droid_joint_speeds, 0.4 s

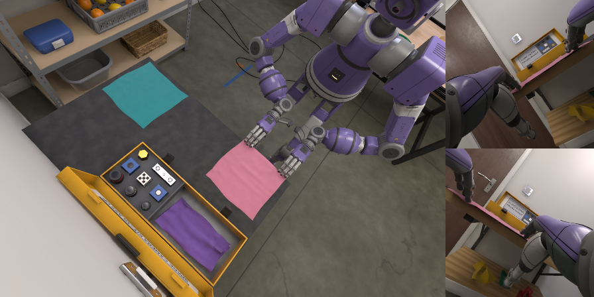R joints 25 32 -69 106 -75 -68 102, 390 -71 773, 71 -1 -71, 71 -1 71, 96, tips 15 -12 123, 21 105 124, 4 102 126, -13 107 122. L joints 24 37 -68 108 -75 -66 105, 391 98 775, 71 -1 -70, -70 1 -71, 96, tips 15 12 123, 20 -94 127, 5 -104 125, -13 -107 122. Torso joints 449. Base. Camera 952 -24 1663, -44 -13 -89, -64 74 21

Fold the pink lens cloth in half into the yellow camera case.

[0.07, -0.03, 0.04, -0.08, 0.06, 0.07, 0.01, 0.00, 0.000, 0.000, 0.000, 0.000, -0.008, 0.007, -0.001, 0.014, -0.004, 0.000, 0.000, 0.000, 0.08, -0.05, 0.04, -0.10, 0.07, 0.08, 0.00, 0.01, 0.000, 0.000, 0.000, 0.000, 0.000, 0.000, -0.003, -0.006, 0.000, 0.000, 0.000, 0.000, 0.000, -0.001, 0.000, 0.001]
